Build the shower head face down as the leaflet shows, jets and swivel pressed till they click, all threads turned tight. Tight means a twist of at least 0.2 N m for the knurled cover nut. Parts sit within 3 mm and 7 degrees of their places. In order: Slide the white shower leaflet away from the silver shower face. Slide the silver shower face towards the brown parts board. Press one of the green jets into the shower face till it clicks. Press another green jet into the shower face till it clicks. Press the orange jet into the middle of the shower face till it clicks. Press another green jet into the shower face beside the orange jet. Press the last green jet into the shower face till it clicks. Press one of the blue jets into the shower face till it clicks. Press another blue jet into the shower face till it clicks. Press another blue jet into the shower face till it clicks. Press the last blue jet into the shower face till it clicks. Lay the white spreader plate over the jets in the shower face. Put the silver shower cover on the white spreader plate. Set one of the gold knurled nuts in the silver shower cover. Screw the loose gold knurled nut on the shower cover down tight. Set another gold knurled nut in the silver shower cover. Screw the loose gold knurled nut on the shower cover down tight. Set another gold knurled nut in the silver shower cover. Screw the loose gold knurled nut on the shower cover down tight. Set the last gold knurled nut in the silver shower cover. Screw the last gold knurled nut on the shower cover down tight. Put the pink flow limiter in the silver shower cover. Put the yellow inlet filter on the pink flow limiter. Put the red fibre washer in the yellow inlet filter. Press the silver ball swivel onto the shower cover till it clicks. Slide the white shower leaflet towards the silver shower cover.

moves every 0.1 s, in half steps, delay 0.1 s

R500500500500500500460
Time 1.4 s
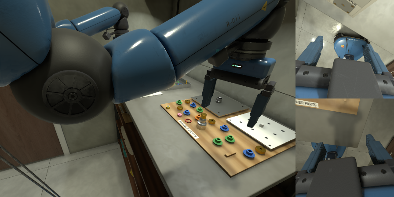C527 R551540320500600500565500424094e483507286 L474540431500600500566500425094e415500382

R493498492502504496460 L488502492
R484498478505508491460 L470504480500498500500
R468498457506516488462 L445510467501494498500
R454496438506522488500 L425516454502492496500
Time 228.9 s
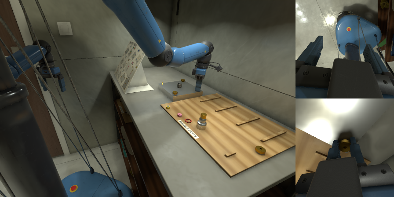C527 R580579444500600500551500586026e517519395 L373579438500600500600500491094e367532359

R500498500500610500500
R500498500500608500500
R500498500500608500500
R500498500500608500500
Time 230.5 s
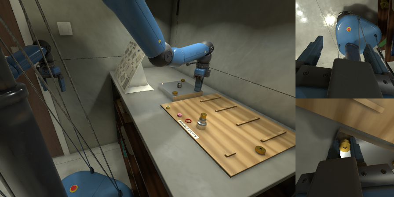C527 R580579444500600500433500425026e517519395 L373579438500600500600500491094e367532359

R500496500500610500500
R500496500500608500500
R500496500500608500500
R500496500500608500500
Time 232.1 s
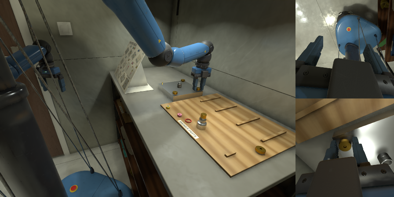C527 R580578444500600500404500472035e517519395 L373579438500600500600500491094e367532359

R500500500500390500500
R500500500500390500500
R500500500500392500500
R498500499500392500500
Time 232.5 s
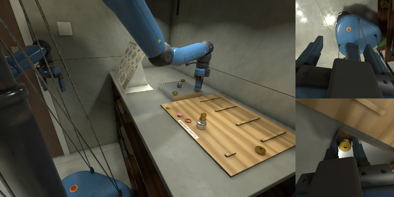C527 R580579444500600500456500410035e517519395 L373579438500600500600500491094e367532359

R498498499500392500500
R500498500500392500500
R500500500500392500500
R500500500500392500500
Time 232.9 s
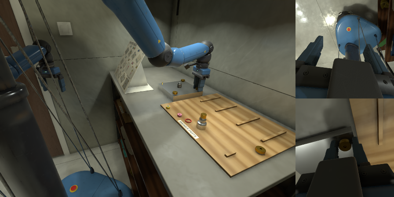C527 R580579444500600500537500407035e516520395 L373579438500600500600500491094e367532359

R500500500500390500500
R500498500500390500500
R500498500500392500500
R500500500498392499500
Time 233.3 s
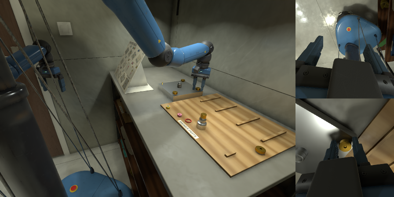C527 R580579444500600500594500465035e517519395 L373579438500600500600500491094e367532359

R500500500498392499500
R500498500500392500500
R500498500500392500500
R500500500500392500500
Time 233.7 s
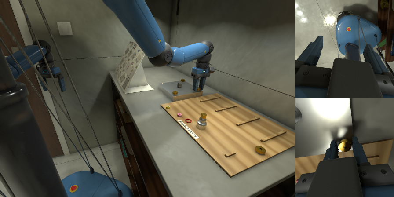C527 R580579444500600500584500555035e517519395 L373579438500600500600500491094e367532359

R500500500500390500500
R500500500500390500500
R498500499500392500500
R498500499500392500500
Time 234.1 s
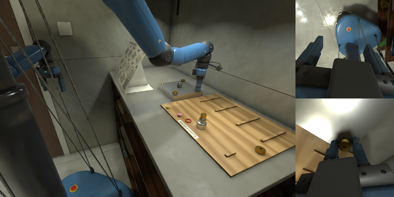C527 R580579444500600500515500599035e517519395 L373579438500600500600500491094e367532359

R500500500500398500500
R500498500500438500500
R500498500500480500500
hold
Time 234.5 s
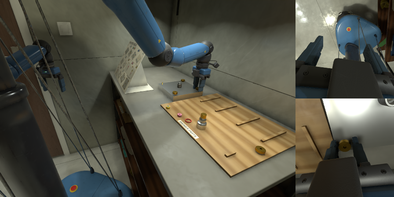C527 R580579444500600500459500591035e517519395 L373579438500600500600500491094e367532359

hold
R500500500500500500465
hold
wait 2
R500498500
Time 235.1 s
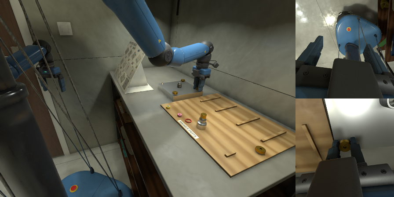C527 R580579444500600500458500591026e517519395 L373579438500600500600500491094e367532359

hold
R500498500500508500500
R500498500500546500500
R500498500500588500500
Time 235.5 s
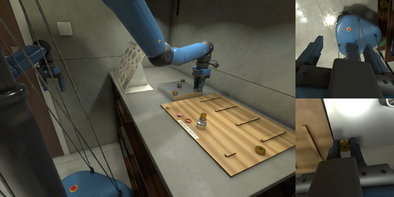C527 R580579444500600500472500596025e517519395 L373579438500600500600500491094e367532359

R500498500500606500500
R500498500500608500500
R500498500500608500500
R500498500500608500500
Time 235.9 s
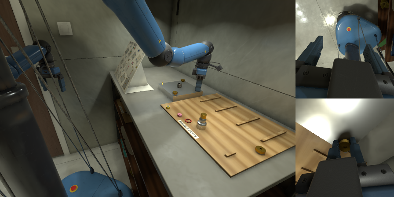C527 R580579444500600500542500591025e517519395 L373579438500600500600500491094e367532359

R500498500500608500500
R500498500500610500500
R500498500500610500500
R500498500500608500500
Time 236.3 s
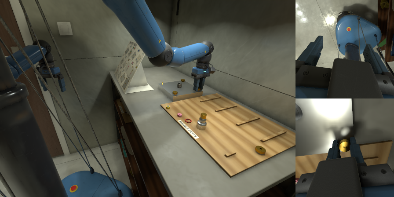C527 R580579444500600500598500520025e517519395 L373579438500600500600500491094e367532359

R500498500500608500500
R500498500500608500500
R500498500500608500500
R500498500500610500500
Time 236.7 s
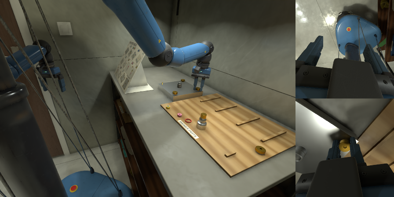C527 R580579444500600500587500450025e517519395 L373579438500600500600500491094e367532359

R498498499500610500500
R498498499500608500500
R498498499500608500500
R498498499500608500500
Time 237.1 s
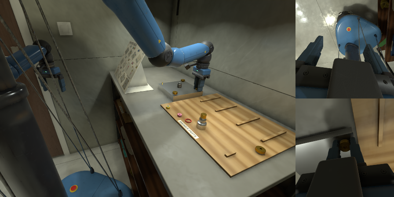C527 R580579444500600500510500401025e516519395 L373579438500600500600500491094e367532359

R500498500500608500500
R500498500500608500500
R500498500500610500500
R500498500500610500500
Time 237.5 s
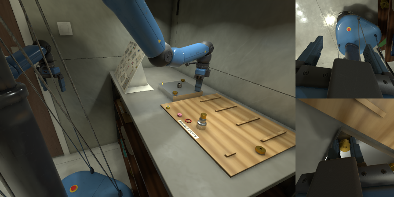C527 R580579444500600500442500419025e517519395 L373579438500600500600500491094e367532359

R500498500500608500500
R500498500500608500500
R500498500500608500500
R500498500500608500500
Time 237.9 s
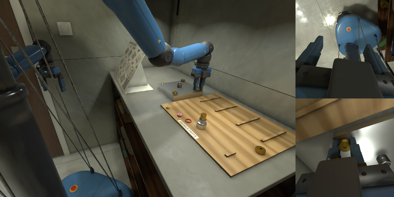C527 R580579444500600500401500489025e516519395 L373579438500600500600500491094e367532359

R500496500500610500500
R500496500500602500510
R500496500500562500509
R500496500500522500500
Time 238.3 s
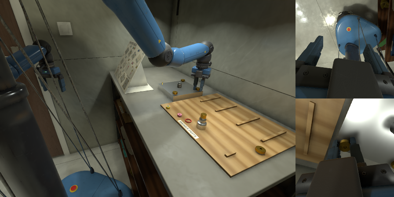C527 R580579444500600500420500560025e517519395 L373579438500600500600500491094e367532359

hold
R498500499500492500500
R498502499500452500500
R500502500500412500500
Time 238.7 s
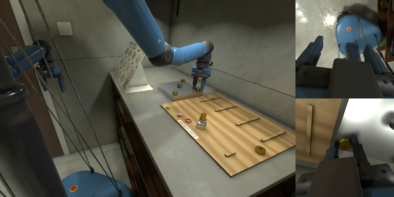C527 R580579444500600500414500551034e516519395 L373579438500600500600500491094e367532359

R500500500500394500500
R500498500500390500500
R498500499500392500500
R500500500500392500500
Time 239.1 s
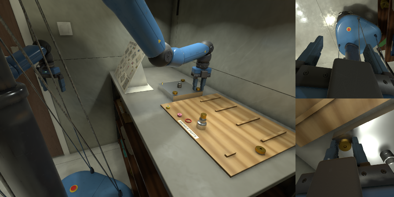C527 R580579444500600500404500472034e516519395 L373579438500600500600500491094e367532359

R500500500500390500500
R500498500500390500500
R500498500499392502500
R500500500499392502500
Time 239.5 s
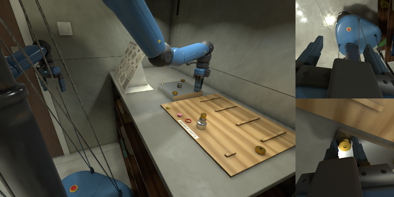C527 R580579444500600500448500415034e516519395 L373579438500600500600500491094e367532359

R500500500500390500500
R498500499500390500500
R498500499500392500500
R500498500500392500500
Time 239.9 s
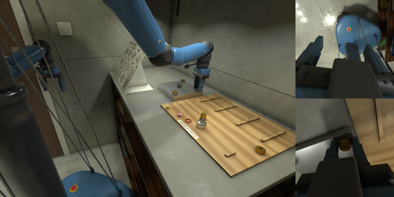C527 R580579444500600500538500408034e517519395 L373579438500600500600500491094e367532359

R500498500500392500500
R500500500500392500500
R500500500500390500500
R500500500500390500500
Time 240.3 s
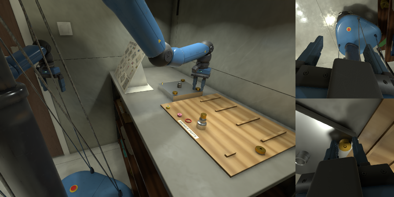C527 R580579444500600500594500466034e517519395 L373579438500600500600500491094e367532359

R500498500500392500500
R500498500500392500500
R500500500500390500500
R500500500500390500500
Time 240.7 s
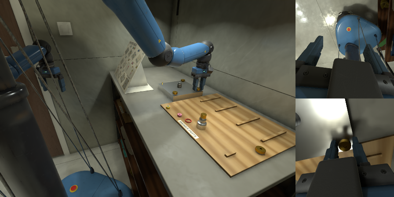C527 R580579444500600500588500548034e517519395 L373579438500600500600500491094e367532359

R500500500500392500500
R500498500500392500500
R500498500500392500500
R500500500500398500500
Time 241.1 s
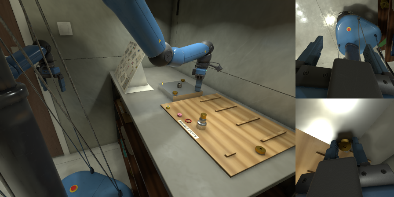C527 R580579444500600500524500597034e517519395 L373579438500600500600500491094e367532359

R498500499500436500500
hold
hold
hold
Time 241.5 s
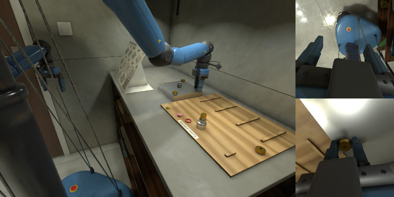C527 R580579444500600500496500600034e517519395 L373579438500600500600500491094e367532359

R500500500500500500466
hold
hold
hold
hold
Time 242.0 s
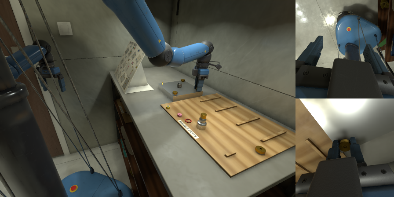C527 R580579444500600500496500600026e517519395 L373579438500600500600500491094e367532359

hold
R500498500500524500500
R500498500500566500500
R500498500500594500500
R500498500500602500500
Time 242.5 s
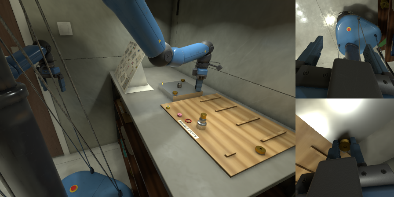C527 R580579444500600500538500592026e517519395 L373579438500600500600500491094e367532359

R500498500500604500500
R500498500500604500500
R500498500500604500500
R500498500500604500500
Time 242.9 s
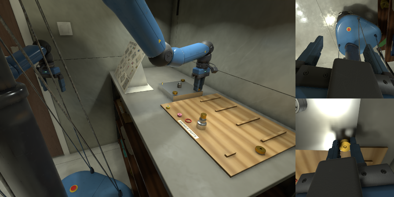C527 R580579444500600500593500537026e517519395 L373579438500600500600500491094e367532359

R500498500500604500500
R500498500500604500500
R498498499500604500500
R498498499500604500500
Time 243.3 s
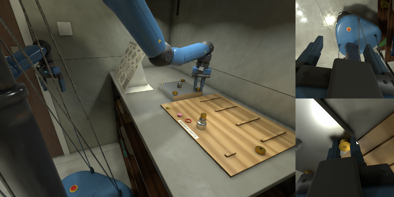C527 R580579444500600500595500469026e517519395 L373579438500600500600500491094e367532359

R498498499500604500500
R498498499500604500500
R498498499500604500500
R498498499500604500500
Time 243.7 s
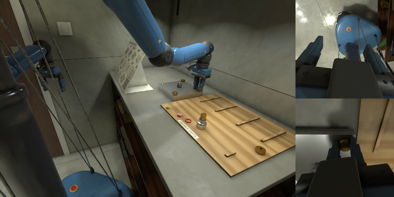C527 R580579444500600500535500406026e517519395 L373579438500600500600500491094e367532359

R498498499500604500500
R498498499500604500500
R498498499500604500500
R498498499500604500500
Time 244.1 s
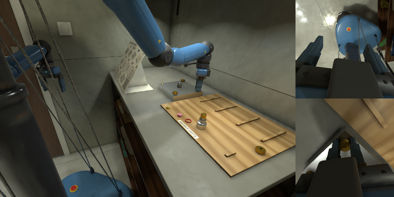C527 R580579444500600500467500406026e516519395 L373579438500600500600500491094e367532359

R497498501500594500500
R499498502500576500500
R499498502500564500500
R500498500500560500500
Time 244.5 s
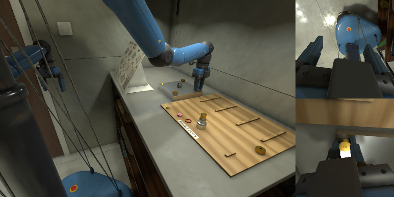C527 R580579444500600500413500451026e516519395 L373579438500600500600500491094e367532359

R500498500500558500500
R500498500500558500500
R500498500500546500500
R500498500500524500500
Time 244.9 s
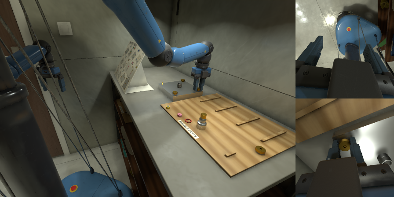C527 R580579444500600500401500488026e517519395 L373579438500600500600500491094e367532359

hold
hold
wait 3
R498496499
hold
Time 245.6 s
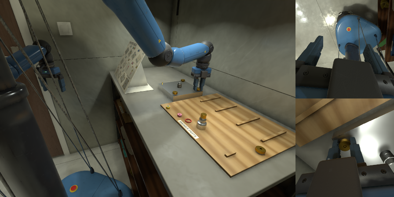C527 R580579444500600500400500491025e517519395 L373579438500600500600500491094e367532359

hold
hold
R499496497500518500500
R499496497500532500500
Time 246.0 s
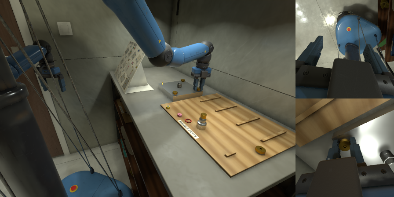C527 R580579444500600500400500492025e516519395 L373579438500600500600500491094e367532359

R498496499500526500500
hold
hold
R500496500500502500512
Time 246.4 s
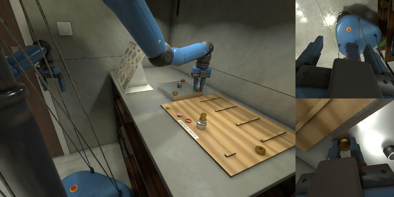C527 R580579444500600500400500506026e516519395 L373579438500600500600500491094e367532359

hold
hold
hold
hold
R498500499
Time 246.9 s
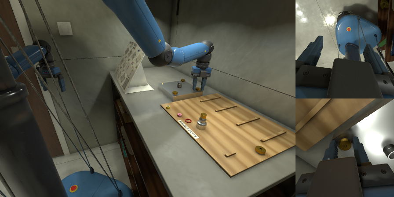C527 R580578444500600500400500506038e517519395 L373579438500600500600500491094e367532359

R498498499
R500488500
R500476500
R500468500
R500464493500498500500
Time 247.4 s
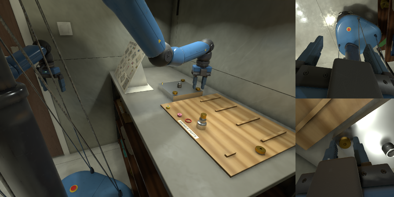C527 R580575444500600500400500506038e517519395 L373579438500600500600500491094e367532359

R505472463500482500500
R511486429500462500500
R515494405500450500500
R517498395499446502500
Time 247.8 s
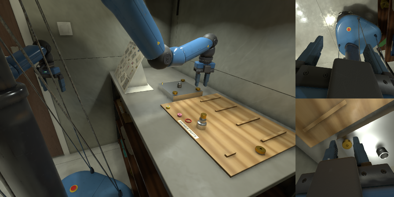C527 R581570436501600500400501492038e516522390 L373580438500600500600500491094e367532359

R517500390499444502500
R516500392500442500500
R515500394500442500500
R517500395498442499500
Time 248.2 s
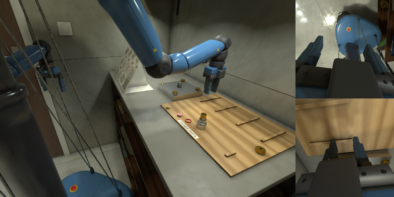C527 R585570412500600501413500451038e514527379 L373579438500600500600500491094e367532359

R518500393498444499500
R516500392499444502500
R516500392499442502500
R518500393498442499500
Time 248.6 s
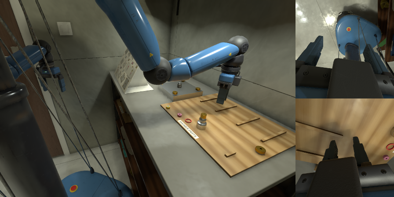C527 R588570388500600501442500419038e513529370 L373579438500600500600500491094e367532359

R518500393498442499500
R518500393498442499500
R517498395500444500500
R517498395500444500500
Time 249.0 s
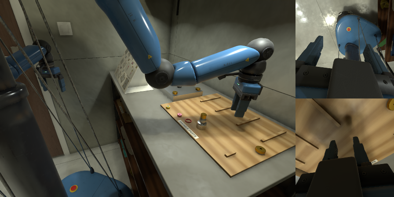C527 R592570364500600500482500402038e514529361 L373579438500600500600500491094e367532359

R517500395498442499500
R515500398498444499500
R511502422498458499500
R509506449497474501500
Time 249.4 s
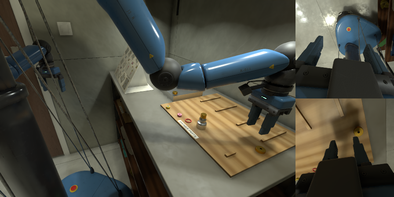C527 R596570338500600501529501404038e519526351 L373579438500600500600500491094e367532359

R504504474497486501500
hold
R499500502500500500500
hold
